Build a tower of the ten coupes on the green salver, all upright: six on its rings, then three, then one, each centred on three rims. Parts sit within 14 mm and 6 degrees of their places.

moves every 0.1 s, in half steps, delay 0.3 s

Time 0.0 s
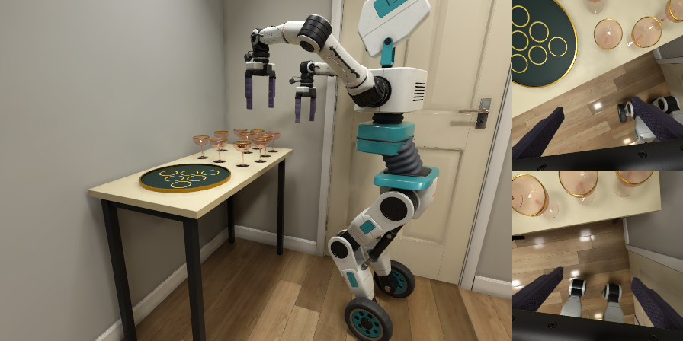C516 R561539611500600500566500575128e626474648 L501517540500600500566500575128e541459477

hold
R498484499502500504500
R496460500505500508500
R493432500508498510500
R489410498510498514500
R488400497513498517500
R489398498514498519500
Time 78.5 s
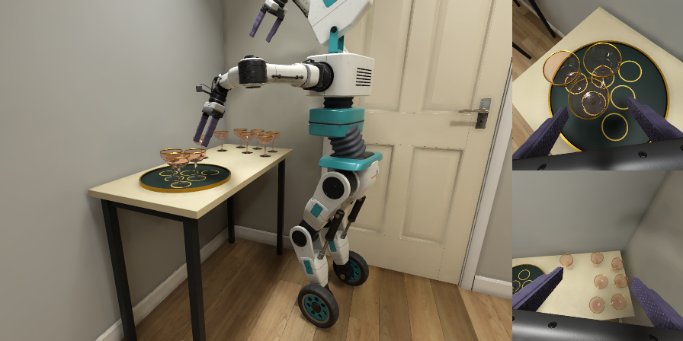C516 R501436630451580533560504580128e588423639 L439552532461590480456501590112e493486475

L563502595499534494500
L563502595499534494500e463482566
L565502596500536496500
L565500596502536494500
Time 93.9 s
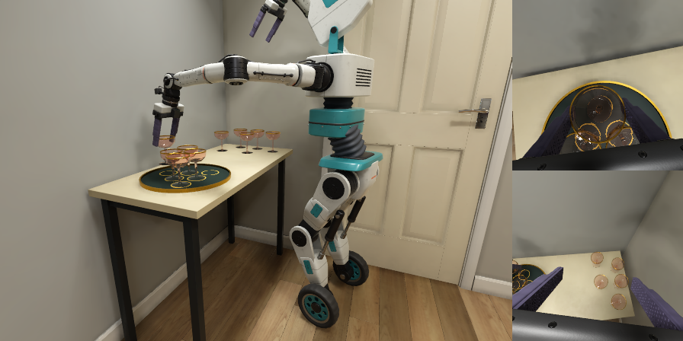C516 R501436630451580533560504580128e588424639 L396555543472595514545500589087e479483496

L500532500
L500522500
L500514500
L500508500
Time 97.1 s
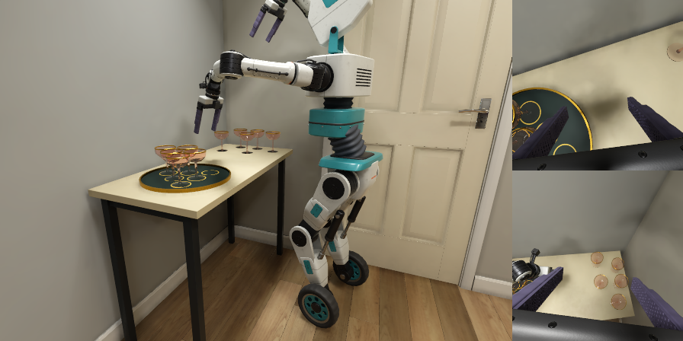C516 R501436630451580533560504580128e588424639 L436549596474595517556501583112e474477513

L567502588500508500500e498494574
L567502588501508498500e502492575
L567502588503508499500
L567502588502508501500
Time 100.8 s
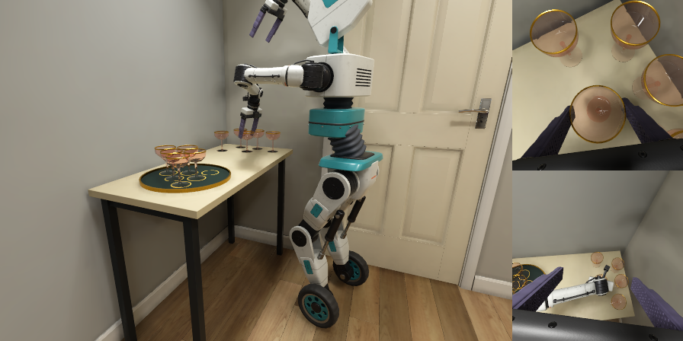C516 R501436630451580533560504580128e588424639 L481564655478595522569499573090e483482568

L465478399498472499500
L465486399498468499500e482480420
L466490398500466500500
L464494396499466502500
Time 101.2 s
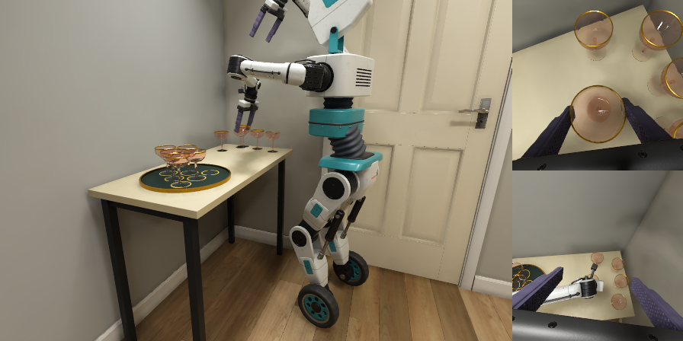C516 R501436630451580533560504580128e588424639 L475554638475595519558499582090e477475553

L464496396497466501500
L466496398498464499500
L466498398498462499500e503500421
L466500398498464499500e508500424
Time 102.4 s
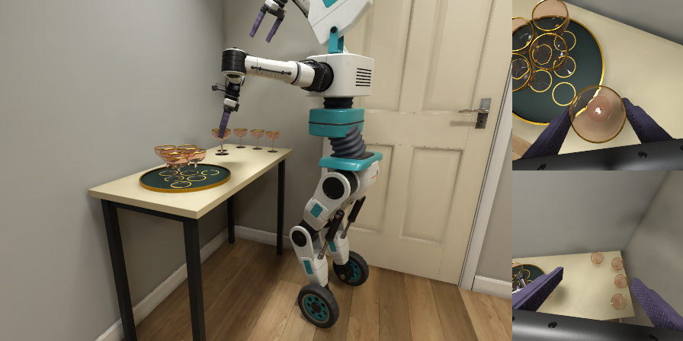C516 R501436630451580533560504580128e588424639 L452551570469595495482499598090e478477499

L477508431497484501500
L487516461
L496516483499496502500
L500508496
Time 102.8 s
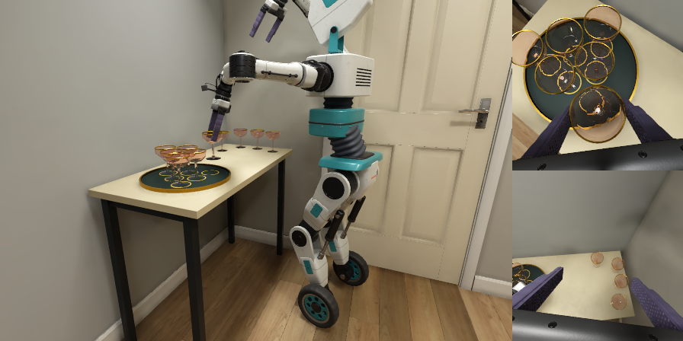C516 R501436630451580533560504580128e588424639 L445552548471595489463499593090e486482484

L500500500500500500500
hold
hold
L499518502
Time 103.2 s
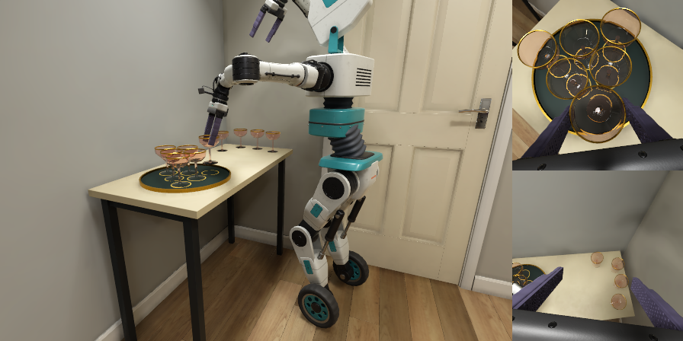C516 R501436630451580533560504580128e588424639 L444555543471595487459500591090e488484481

L499538502
L499542502
L500536500
L500528500e497496505
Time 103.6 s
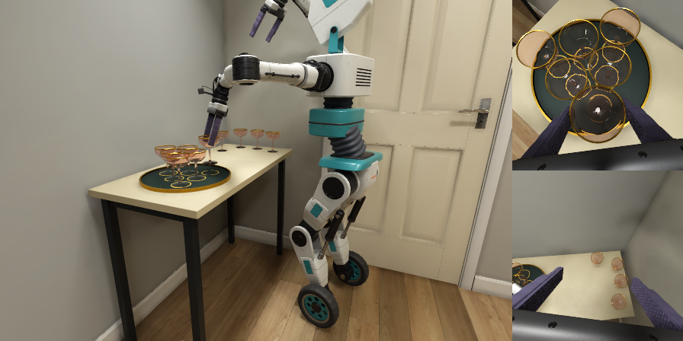C516 R501436630451580533560504580128e588424639 L443557543471595487459500591090e488484481

Re501500498 L500520500
L500510500
L500506500
hold
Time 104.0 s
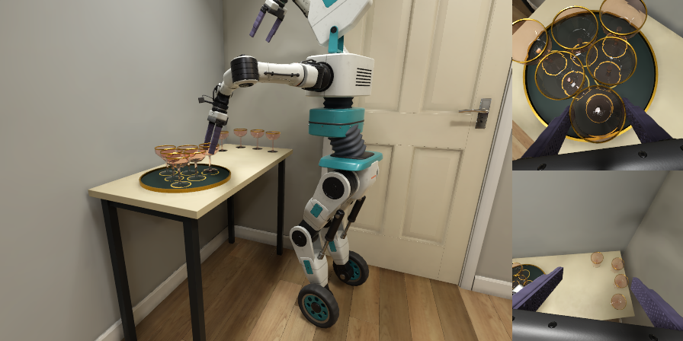C516 R501436630451580533560504580128e588423640 L443564543471595487459500591090e487485482

hold
hold
L500502500500500500522
hold
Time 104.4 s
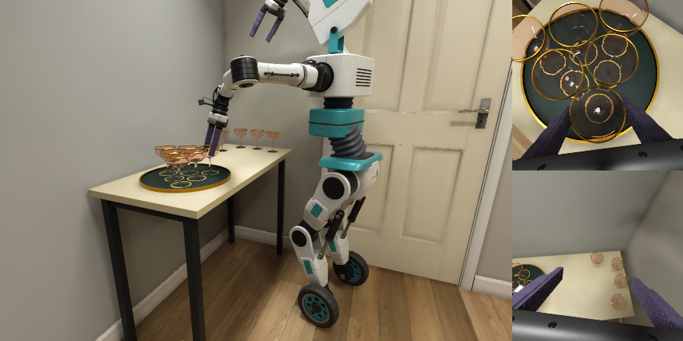C516 R501436630451580533560504580128e588424639 L443566543471595487459500591090e487485482

hold
hold
hold
hold
hold
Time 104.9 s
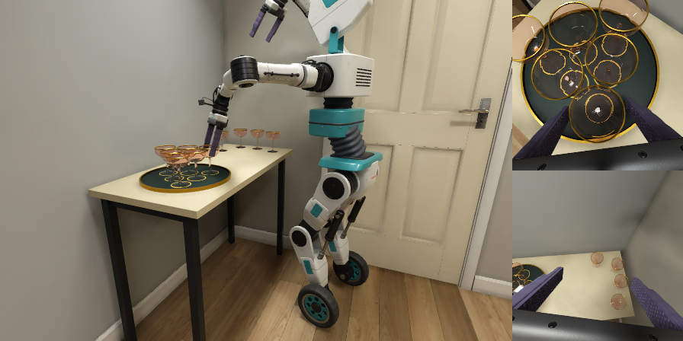C516 R501436630451580533560504580128e588424639 L443566543471595487460500591112e487485482

hold
L500474500
L502446504e506488494
L515428521502506501500e502482501
L525428542501512503500
L539448565501516503500
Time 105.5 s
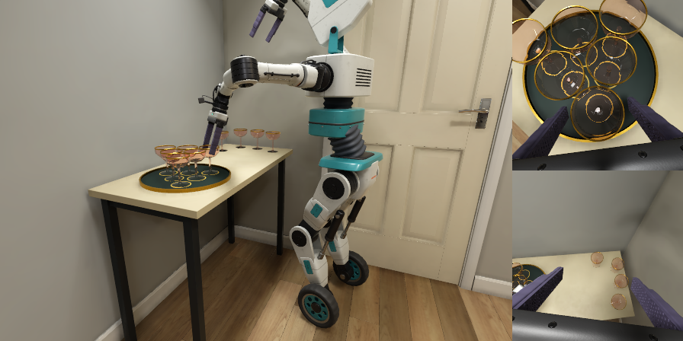C516 R501436630451580533560504580128e588423639 L443560543471595488460500591112e488484482

L550472582501522503500
L555490589501528506500
L556498590501530506500e470478559
L556500590502532504500e473474565
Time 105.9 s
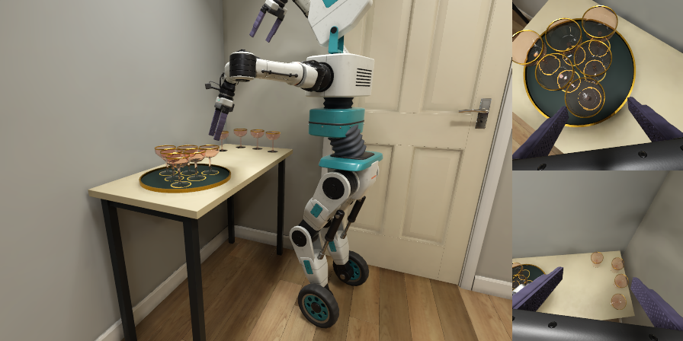C516 R501436630451580533560504580128e588424639 L452549556467594492471498596112e484480487

L555500592504532505500
L553500591503534507500
L553498591503536507500
L554498587504536505500e487484572
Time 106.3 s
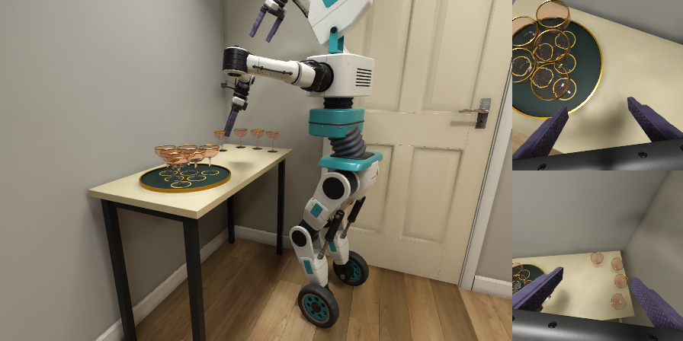C516 R501436630451580533560504580128e588424639 L462548574463593500492496600112e479476498

L552500585504534505500e490484572
L551500584503534507500e492490573
L552498585503536507500e496492573
L552498585503536507500e500492571
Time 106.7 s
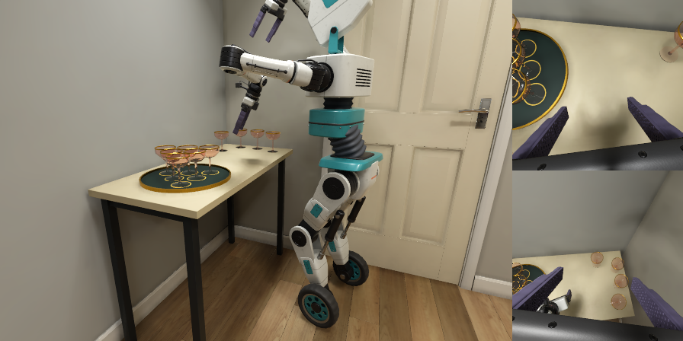C516 R501436630451580533560504580128e588424639 L476548596460590514522495597112e474472519

L553498584504536505500e505494570
L553500584504534505500
L554500587503534507500
L556500590503536507500
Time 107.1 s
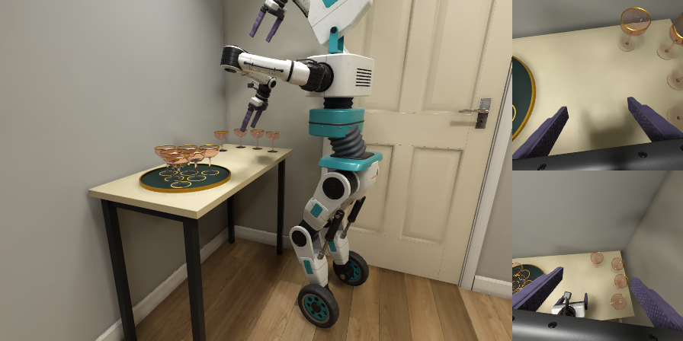C516 R501436630451580533560504580128e588424639 L488548615461588526548495588112e474470536

L559500590503536507500e520498572
L559500590503534507500e526498574
L559502590504532505500e529504570
L559506590502530504500e533510571
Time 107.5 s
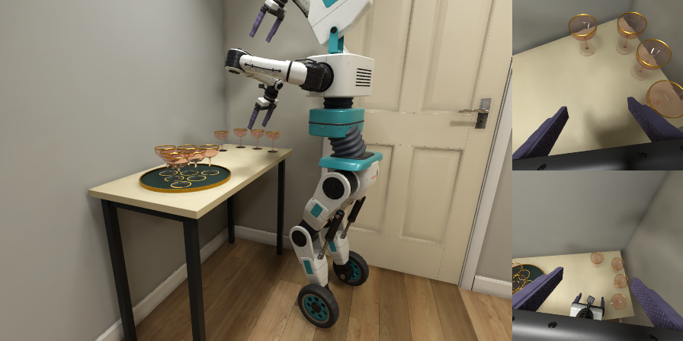C516 R501436630451580533560504580128e588424639 L499548632464586536567496574112e477471549

L557506589502528504500e535512568
L554512582502522504500e536518563
L546518570503518502500e532518551
L530524543503512502500
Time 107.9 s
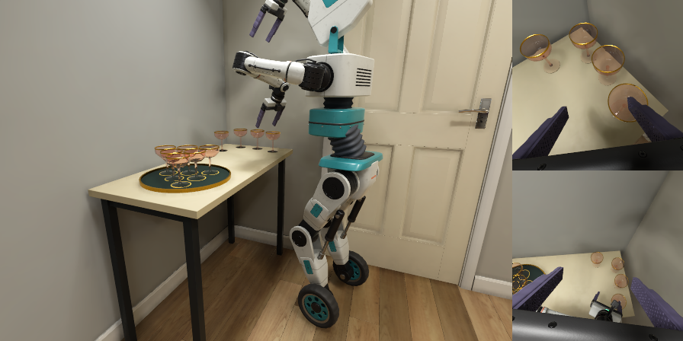C516 R501436630451580533560504580128e588424639 L513549654471584546584499554112e485472569

L513526517
L502518504
hold
hold
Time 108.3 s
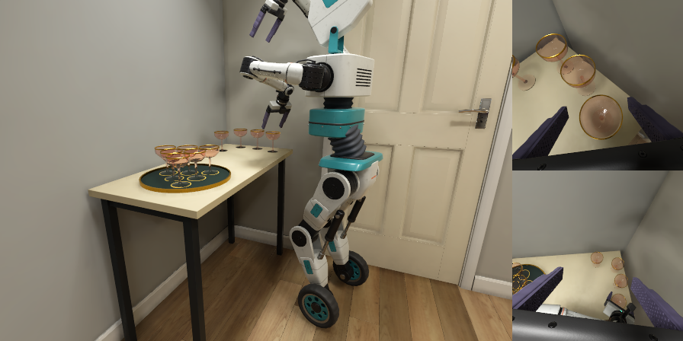C516 R501436630451580533560504580128e588424639 L521554665474583549589500546112e491476577

L500500500
L500504500
L500532500500502500500
L500558500
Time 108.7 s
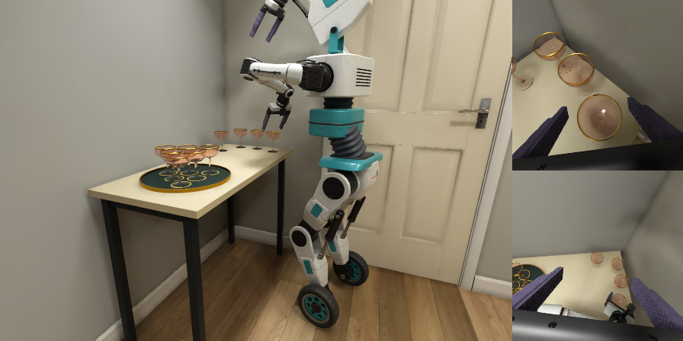C516 R501436630451580533560504580128e588424639 L521555665474583550589500546112e491476577

L500556500
L500538500e505520508
L500520500e504506505
hold
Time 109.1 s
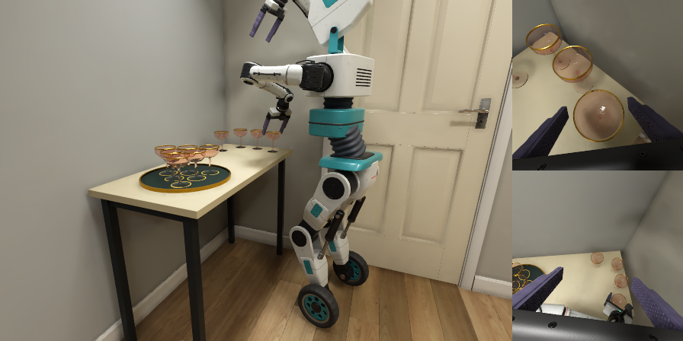C516 R501436630451580533560504580128e588424639 L521564665475583550589500546112e491482578

hold
hold
L500500500500500500472
hold
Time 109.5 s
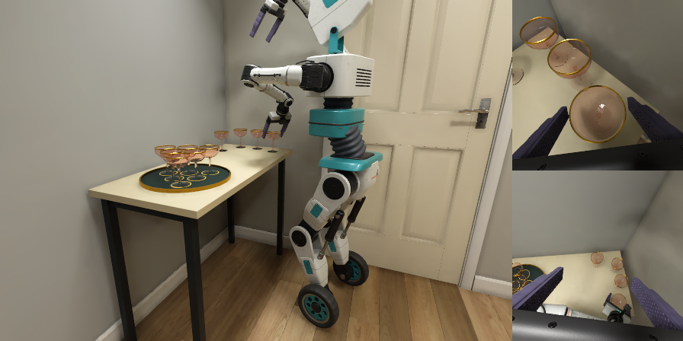C516 R501436630451580533560504580128e588424639 L521567665474583550589500546112e491483579

hold
hold
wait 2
L500494500
L499472497
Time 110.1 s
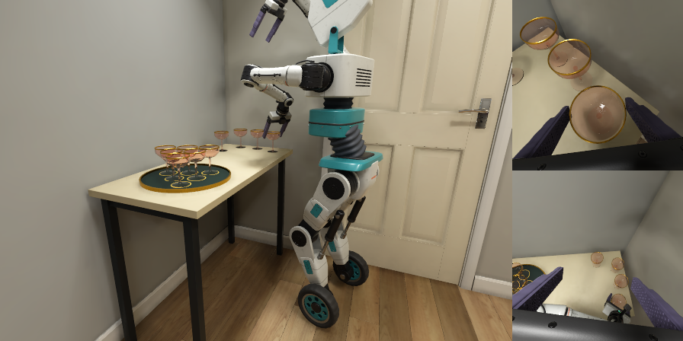C516 R501436630451580533560504580128e588424639 L521567665474583550589500546093e491483579

L498442496
L492414490500498500500
L484402480500496500500e488440471
L477402466500494500500e484436459
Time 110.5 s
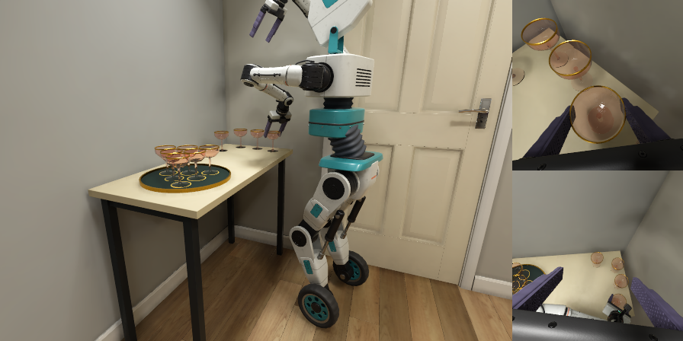C516 R501436630451580533560504580128e588424639 L520564665474583550589500546087e491482579

L466408452500492500500e479442447
L456422439500490500500e475452434
L450434430500488500500e474462426
L443448421500484500500e473472419
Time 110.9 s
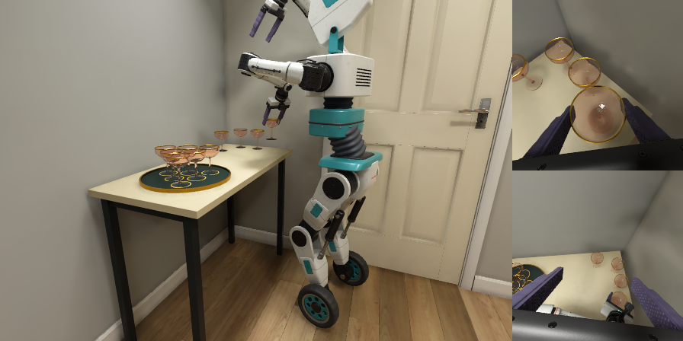C516 R501436630451580533560504580128e588424639 L517544660473583549588500548087e488470572

L441460415498482499500e475478413
L438472411497480501500
L437478410499480502500
L435486409500478500500
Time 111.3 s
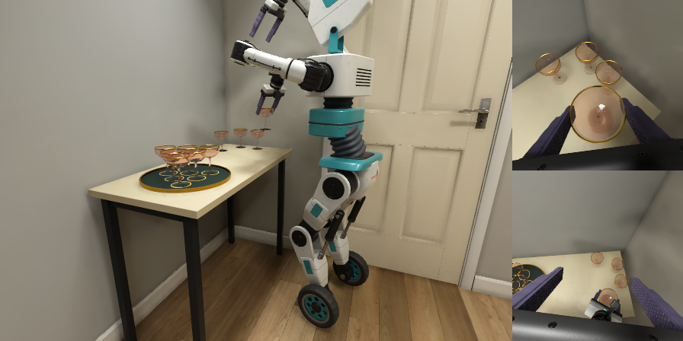C516 R501436630451580533560504580128e588424639 L505528643468583547582499557087e480460550

L434492406498476499500e491506406
L434496406497476501500e497506408
L434498406499476502500e501514406
L436500407500474500500e505522406
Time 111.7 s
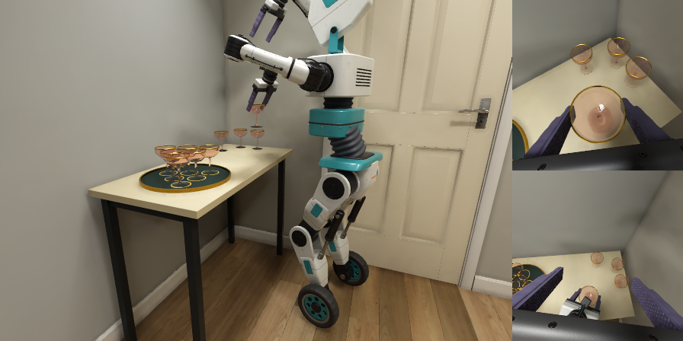C516 R501436630451580533560504580128e588424639 L491524623462583541572499569087e477461529

L434500406500474500500e511528408
L436500407499476502500e516530411
L437500405497476501500e522532417
L437500405498474499500e527536420
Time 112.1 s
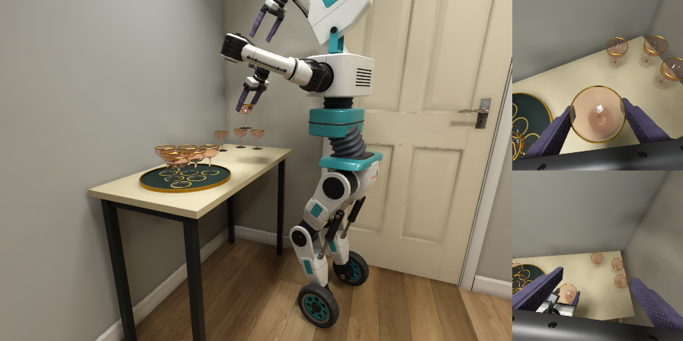C516 R501436630451580533560504580128e588424639 L479524605456583534560499580087e477464513

L436498407500474500500e531538425
L438498408499474502500e532538431
L439500406499474502500e535540437
L437500405499476502500e539540442
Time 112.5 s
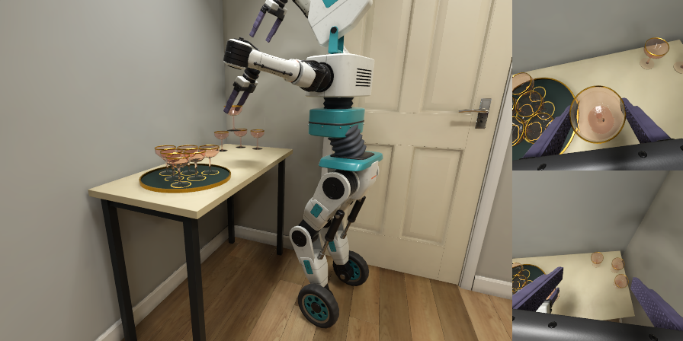C516 R501436630451580533560504580128e588424639 L464524584450583525545500590087e482471493

L437498405500478500500
L439498406500478500500
L440500407499478502500
L438500408499478502500
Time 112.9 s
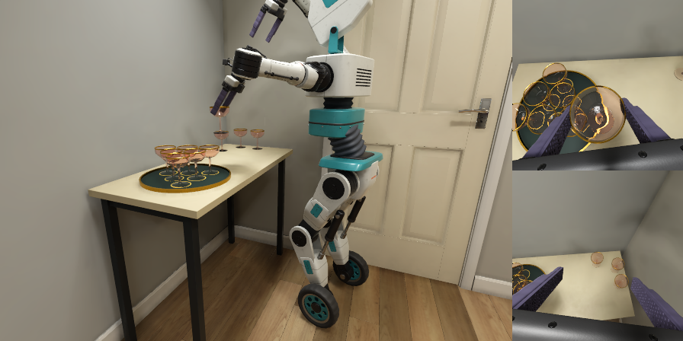C516 R501436630451580533560504580128e588424639 L450524563446583515527500596087e490480479

L438500408499478502500
L439498406499480502500
L442498409500482500500
L443500414500486500500
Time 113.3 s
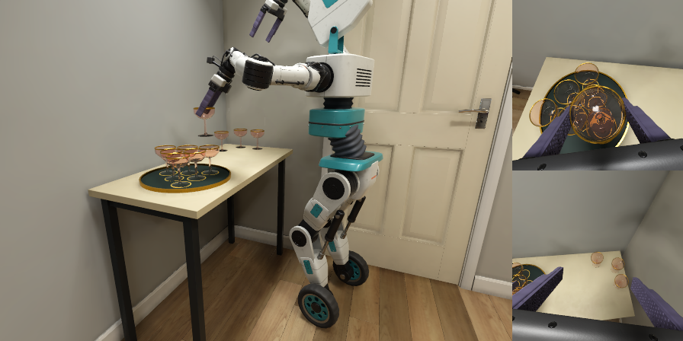C516 R501436630451580533560504580128e588424639 L437524542445583506511500599087e498488470

L449504424499488502500
L466512450499492502500e510512495
L485518476499496502500e503510499
L495510492
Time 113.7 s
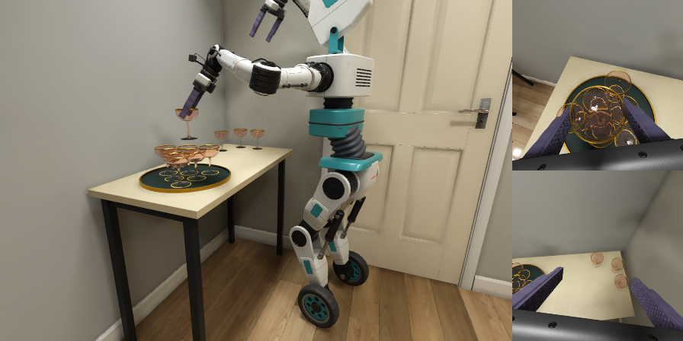C516 R501436630451580533560504580128e588424639 L422524520444583498497500600087e504492465

hold
L499498502500500500500
hold
L502504501
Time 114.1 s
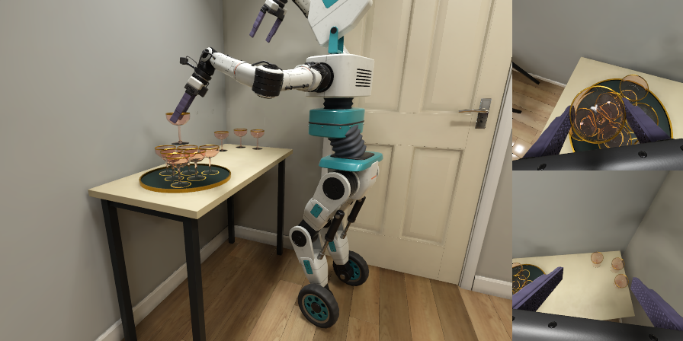C516 R501436630451580533560504580128e588424639 L418527515444583496494500600087e505493465

L503518502
L502534501
L502538501
L502532501
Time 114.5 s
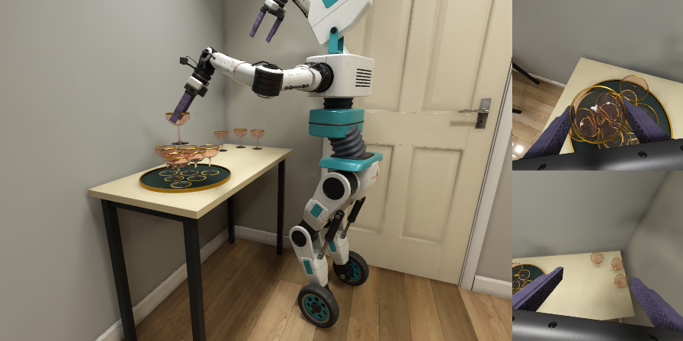C516 R501436630451580533560504580128e588424639 L418527515444583496494500600087e505493465

L501520498
L500510500
L500504500
hold
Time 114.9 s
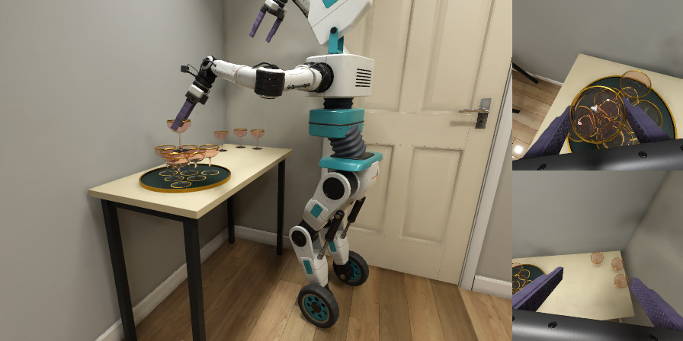C516 R501436630451580533560504580128e588424639 L419535515444583496494500600087e507494464

hold
L500502500500500500525
hold
hold
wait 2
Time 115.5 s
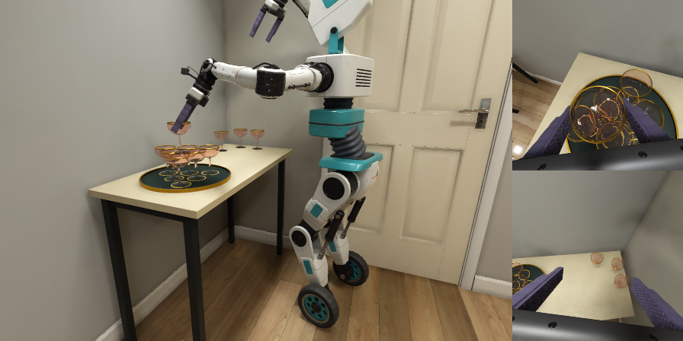C516 R501436630451580533560504580128e588424639 L419536515444583496494500600087e507494464

hold
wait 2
L500470500
L501440503
L507422519500502500500
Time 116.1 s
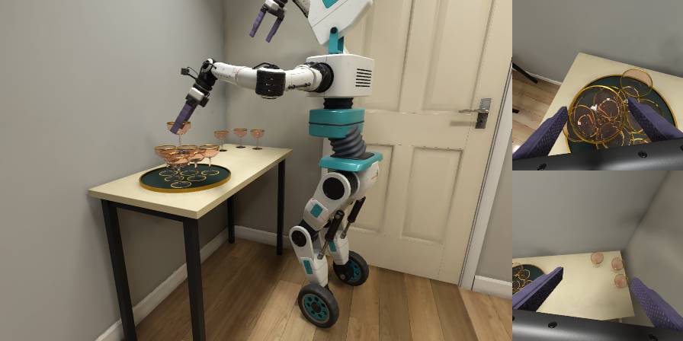C516 R501436630451580533560504580128e588424639 L419536515444583496494500600112e507494464

L517420537500504500500
L529444566500508500500
L539474591498512499500
L543492603498514499500
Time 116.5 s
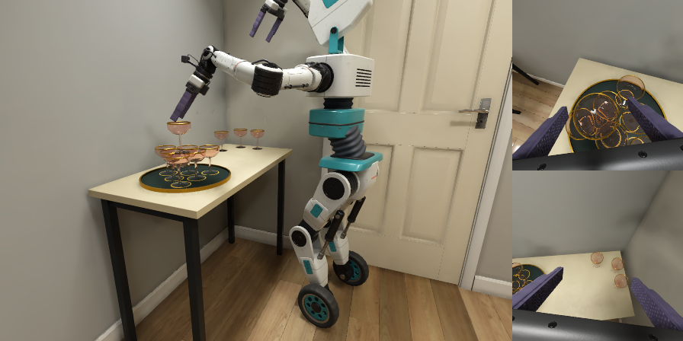C516 R501436630451580533560504580128e588424639 L420521519444583498495500600112e503491466

L547500606500516500500
L546502603501518498500
L545500604501520498500e465464540
L547500606501520498500e465460544
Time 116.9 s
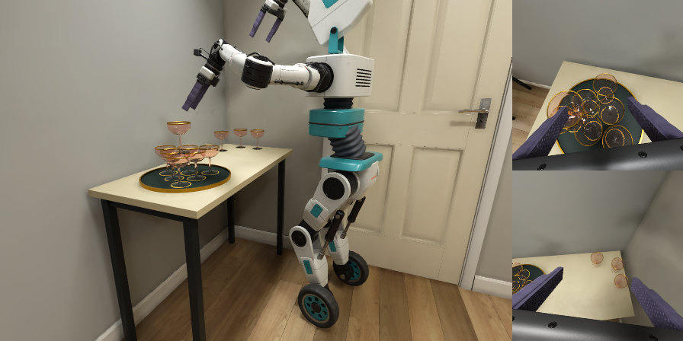C516 R501436630451580533560504580128e588424639 L428517538444583502504501600112e497487471

L547500606500520500500e465456551
L545500604500520500500
L546500603503522499500
L548502604501522498500
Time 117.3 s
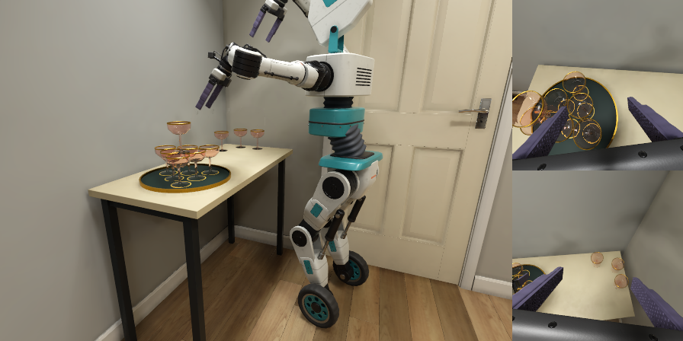C516 R501436630451580533560504580128e588423639 L439518561445583510518501598112e489479480

L547500606500522500500
L547500606501524498500e478466576
L548500604501524498500e483468575
L546498603502522501500e486474581
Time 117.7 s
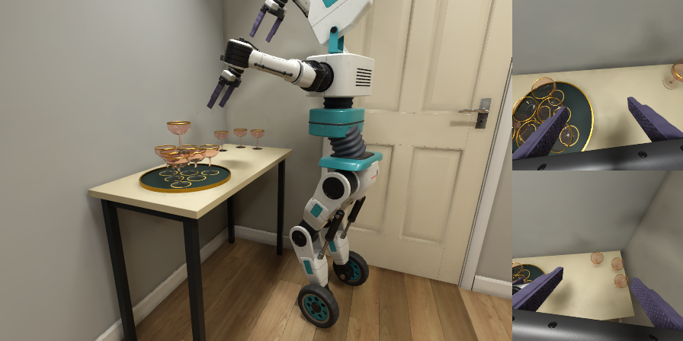C516 R501436630451580533560504580128e588423639 L449518584447583518533501594112e481471495

L547500606503522499500e490480583
L547500606503524499500e494484584
L548500604500524500500e498486584
L548500604500522500500e503490585
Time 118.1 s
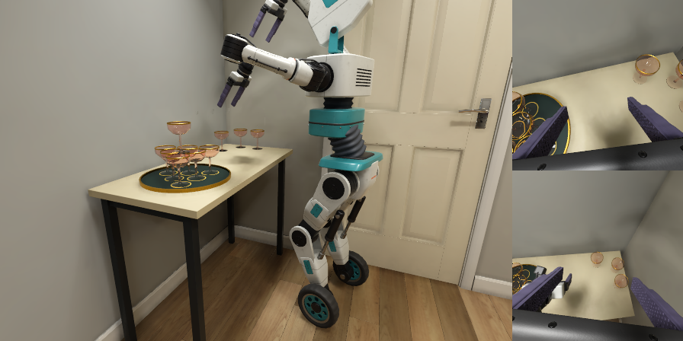C516 R501436630451580533560504580128e588424639 L460518607451583527549501587112e477464513

L548500604503522499500e507494585
L548502604503522499500e511498583
L547506601502520501500e517500585
L547512601500520500500e522506585
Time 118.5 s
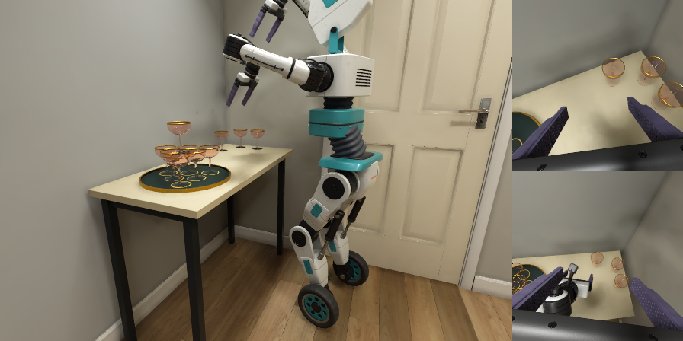C516 R501436630451580533560504580128e588423639 L472518633458583536565500576112e477460537

L546514603502518501500e524512582
L545522600502518501500e528518582
L545532597503516499500e532522580
L542544591503514499500
